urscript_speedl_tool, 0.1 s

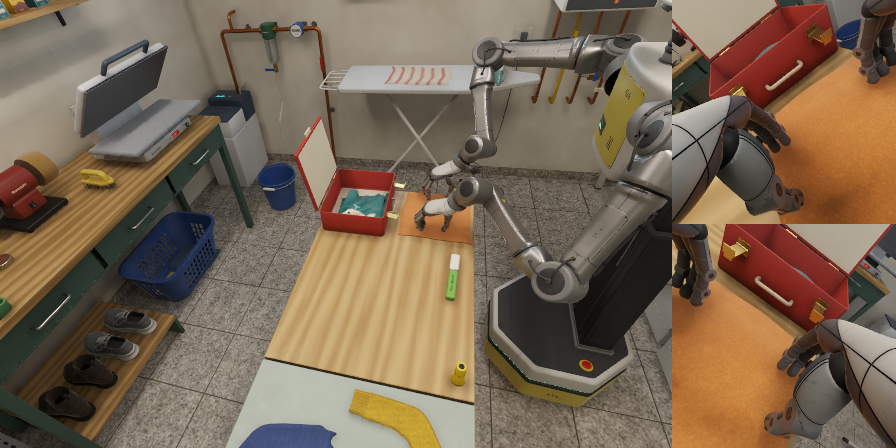R 308 904 1104, -3 100 -6, -98 -2 20, 55, tips 13 15 134, 25 86 136, 7 87 136, -11 87 131. L 257 903 940, 1 100 7, 93 2 -38, 55, tips 13 -15 134, 25 -87 136, 6 -87 135, -11 -88 131. Base. Camera 934, -7 67 74, 99 10 0

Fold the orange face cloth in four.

speedl(in_tool([0.004, 0.003, 0.031, 0.00, 0.00, 0.00]), a=5) # right
rq_move(120) # right
set_thumb([0.000, 0.000, 0.000]) # right
set_index([0.000, 0.000, 0.000]) # right
set_middle([0.000, 0.000, 0.000]) # right
set_ring([0.000, 0.000, 0.000]) # right
speedl(in_tool([0.000, -0.006, 0.025, 0.00, 0.00, 0.00]), a=5) # left
rq_move(119) # left
set_thumb([0.000, 0.000, 0.000]) # left
set_index([0.000, 0.000, 0.000]) # left
set_middle([0.000, 0.000, 0.000]) # left
set_ring([0.000, 0.000, 0.000]) # left
set_base([0.000, 0.000, 0.00])
